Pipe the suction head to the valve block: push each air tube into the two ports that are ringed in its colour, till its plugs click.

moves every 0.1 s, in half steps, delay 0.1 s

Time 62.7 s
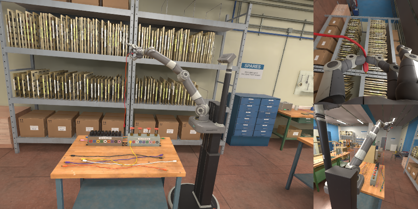C513 R432481732417509554493400505000t500487659i530595677m500509661r470594677e574527697

hold
hold
hold
hold
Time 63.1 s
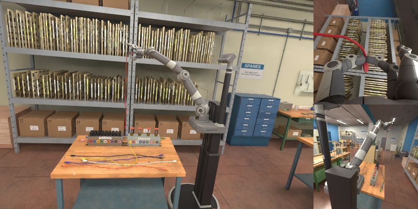C513 R432481732417509554493400505000t500487659i530595677m500509661r470594677e574527697

hold
hold
hold
hold
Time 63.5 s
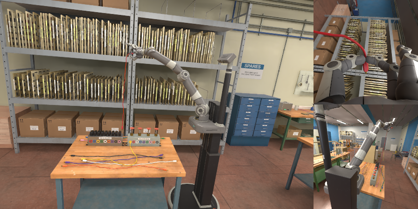C513 R432481732417509554493400505000t500487659i530595677m500509661r470594677e574527697

hold
hold
hold
hold
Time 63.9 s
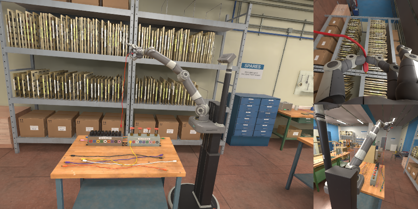C513 R432481732417509554493400505000t500487659i530595677m500509661r470594677e574527697

hold
hold
hold
hold
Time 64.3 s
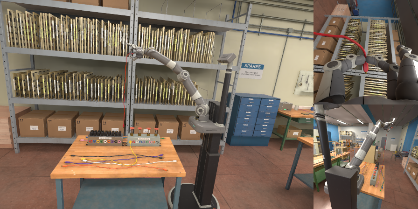C513 R432481732417509554493400505000t500487659i530595677m500509661r470594677e574527697

hold
hold
hold
hold
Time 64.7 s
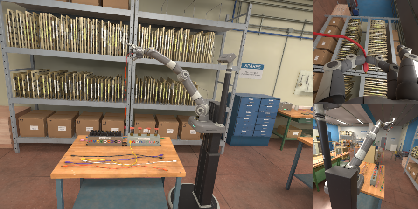C513 R432481732417509554493400505000t500487659i530595677m500509661r470594677e574527697

hold
hold
hold
hold
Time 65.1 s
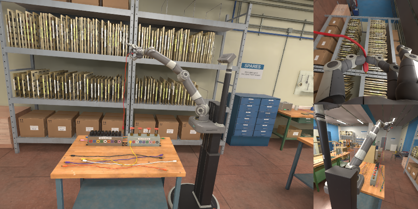C513 R432481732417509554493400505000t500487659i530595677m500509661r470594677e574527697

hold
hold
R502500496
R503498476500498500500
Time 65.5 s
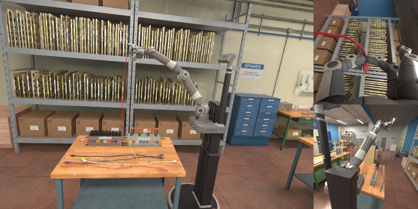C513 R432481732417509554493400505000t500487659i530595677m500509661r470594677e574527697

R503498452500496500500
R501498434500494500500
R502498426500492500500
R502500426500492500500
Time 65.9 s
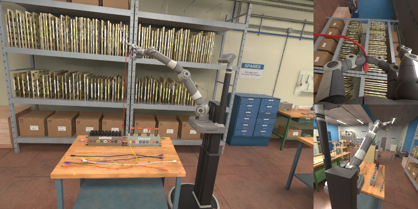C513 R433481723415509552493400505000t500487659i530595677m500509661r470594677e576525695

R504498430500492500500
R504498430500492500500
R502498426500492500500
R502498428500492500500
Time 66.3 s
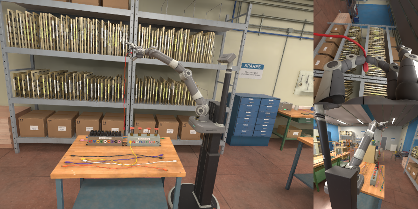C513 R433481707412508547493400504000t500487659i530595677m500509661r470594677e579522691

R502500428498492500500
R504500430498492500500
R504498430500492500500
R502498428500492500500e494504486
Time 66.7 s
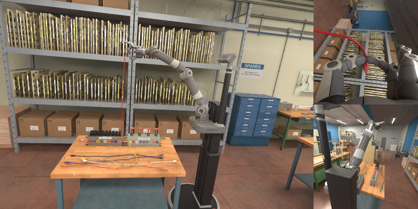C513 R433481691410509542492400504000t500487659i530595677m500509661r470594677e580521687

R502500428500492500500
R502500430500492500500
R500502430500492500500
R485512438500494502500
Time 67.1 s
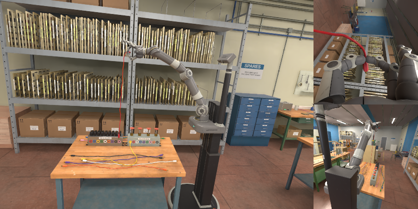C513 R434481675407509536492400503000t500487659i530595677m500509661r470594677e579522683

R463528451502494506500
R437548471504496510500
R420562486506498514500
R414568492506498516500
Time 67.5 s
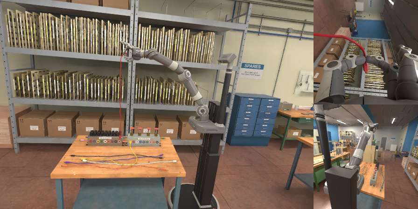C513 R426487664406505533496400502000t500487659i530595677m500509661r470594677e573525679

R414570490504498516500
R416568488504498514500
R418568488506498514500
R436570493504500512500
